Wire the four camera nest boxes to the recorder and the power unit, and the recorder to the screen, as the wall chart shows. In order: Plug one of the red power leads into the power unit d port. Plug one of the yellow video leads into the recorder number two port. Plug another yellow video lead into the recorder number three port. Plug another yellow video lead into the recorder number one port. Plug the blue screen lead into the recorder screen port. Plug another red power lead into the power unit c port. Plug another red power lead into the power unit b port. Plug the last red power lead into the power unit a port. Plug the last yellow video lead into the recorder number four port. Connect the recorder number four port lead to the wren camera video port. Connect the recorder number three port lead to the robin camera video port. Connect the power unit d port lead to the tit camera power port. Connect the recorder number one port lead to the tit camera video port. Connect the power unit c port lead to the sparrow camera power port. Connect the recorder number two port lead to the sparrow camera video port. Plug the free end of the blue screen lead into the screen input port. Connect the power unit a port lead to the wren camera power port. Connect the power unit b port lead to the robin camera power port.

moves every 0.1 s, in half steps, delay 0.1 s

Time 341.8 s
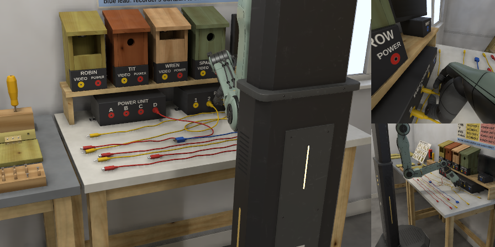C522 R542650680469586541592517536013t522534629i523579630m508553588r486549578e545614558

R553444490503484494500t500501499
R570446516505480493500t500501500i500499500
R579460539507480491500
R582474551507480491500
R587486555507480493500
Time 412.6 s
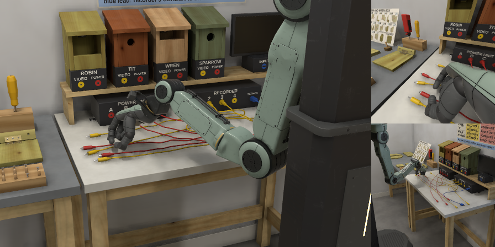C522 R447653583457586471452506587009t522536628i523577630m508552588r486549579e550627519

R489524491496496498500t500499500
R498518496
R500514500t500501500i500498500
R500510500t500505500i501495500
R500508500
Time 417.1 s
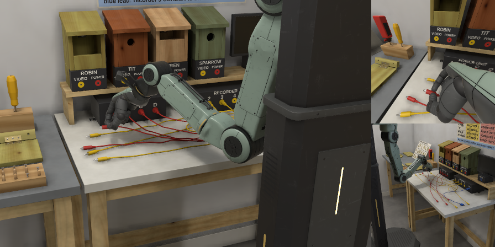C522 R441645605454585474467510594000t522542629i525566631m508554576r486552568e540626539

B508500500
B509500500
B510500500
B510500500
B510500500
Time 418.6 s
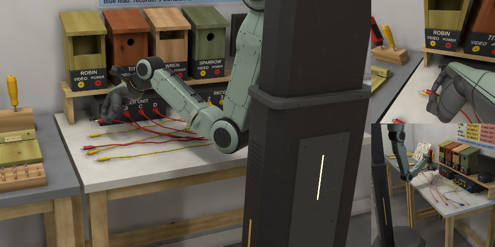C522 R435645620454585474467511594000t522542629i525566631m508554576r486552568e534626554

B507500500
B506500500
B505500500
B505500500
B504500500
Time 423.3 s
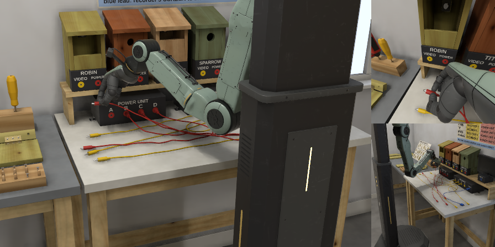C522 R431631629454585474467511594000t522542629i525567631m508554576r486552568e531614563

R500460500e500460500
R500462500e500460500
R500462500e500460500
R500462500e500460500
R500458500e500460500
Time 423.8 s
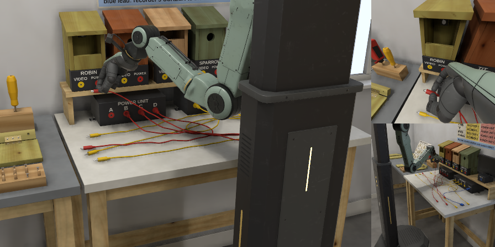C522 R431620629455585474467511594000t522542629i525567631m508554576r486552568e531603563

R500464500e502460498
R500478500e504466496
hold
hold
hold
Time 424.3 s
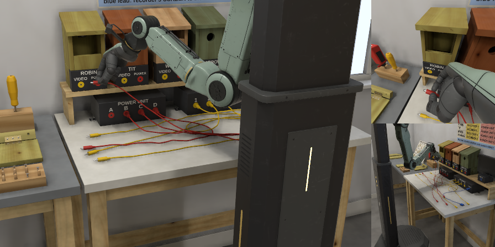C522 R431616629455585474467511594000t522542629i525567631m508554576r486552568e531596563

hold
hold
R502498500500508500500
R502500500502518500500
R502506498502526500500
R506510497502532500500t500506497
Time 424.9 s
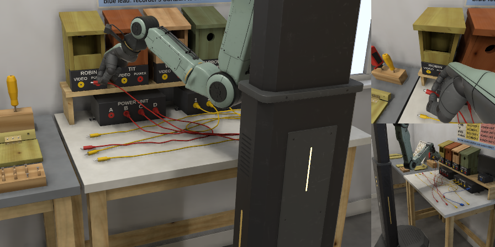C522 R432616629452585479476510597000t522542629i525567631m508554576r486552568e532597561

R510516499502536500500
R512522501504536500500t500507496i501493497
R512526501504536500500t501508496
R512528501502536498500t501509496i502491496
R510526501502536498500t501510495i502490494
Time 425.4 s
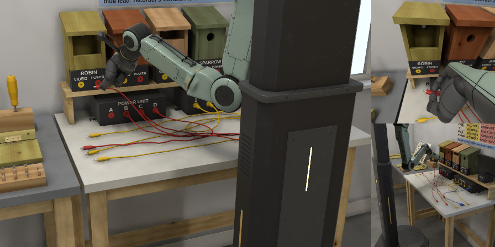C522 R434621630449586498510508599000t522542628i524567632m508554576r486552568e534598556

R510522501502538498500t501511495i502489494
R510520501502538498500
R510520501502536498500
R508520499502536498500
R508520499502536498500
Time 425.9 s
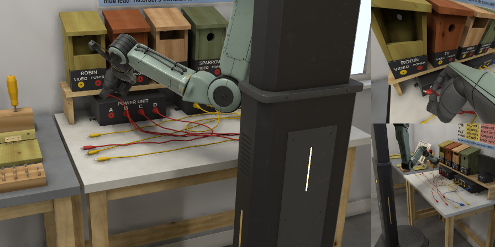C522 R437628631453586518544506590000t522543629i524567632m508554576r486552568e530597556

R508520501502536498500
R510522501502536496500
R510524501502536496500
R510526503500536496500
R511532505500536496500
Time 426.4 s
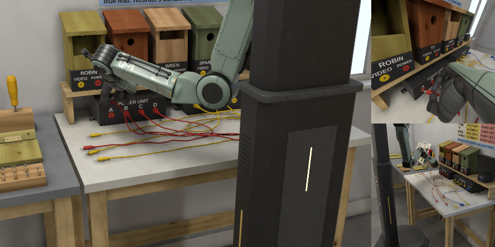C522 R441634632464587534572503569000t522543629i524567632m508554576r486552568e520595559

R507538509500536498500
R502546518500534498500
R495550525500532496500
R493546525500528496500
R491540523500524498500
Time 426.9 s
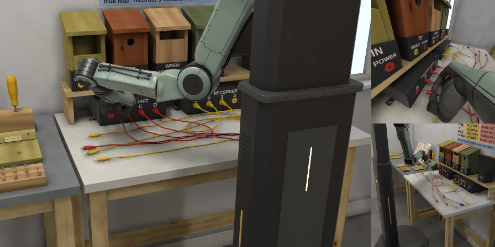C522 R442645636478587544590501544000t522543629i524567632m508554576r486552568e509591563

R494528517498516500500
R497512510498508500500
R500504504t502509495i502490494
Rt501506497i501493496
Rt501505498i501494497
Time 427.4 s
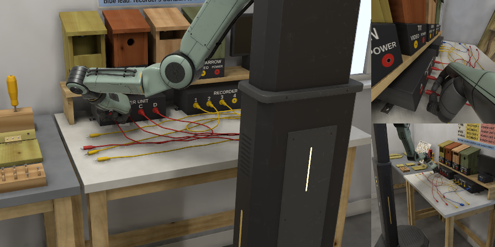C522 R441651640485587546595500532000t522543629i524567632m508554576r486552568e499585568

hold
hold
R500498502500498500500
R501498506500496500500
R499500506
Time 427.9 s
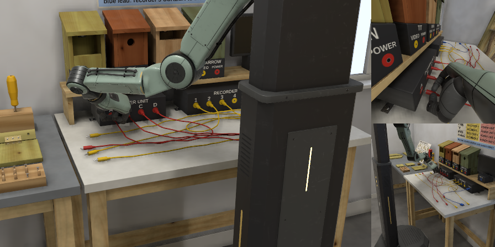C522 R441651640484587546594500533000t522542629i524567632m508554576r486552568e500586568

R498500504
R498500504
R499500506
R499500506
R499500506i501494496
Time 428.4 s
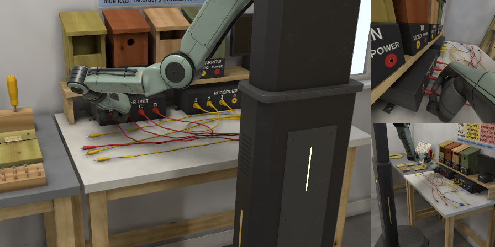C522 R441651642484588546594500533000t521542629i524567632m508554576r486552568e499585569

Rt502506497i502493496
Rt502507496i502492495
Rt502508496i502491495
Rt502509496i501490494
Rt502510495i502489493
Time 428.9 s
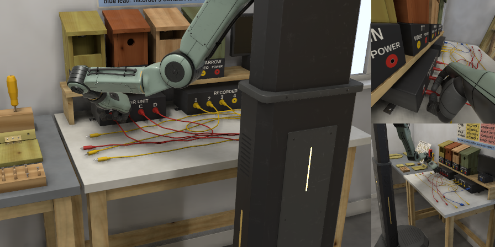C522 R441651642484587546594500533000t521542628i525567632m508554576r486552568e499585569

hold
Rt503513494i503487492m500500501
R498498504t503519490i503481487
R497498506i501480486
R493498509t504520489i500479486
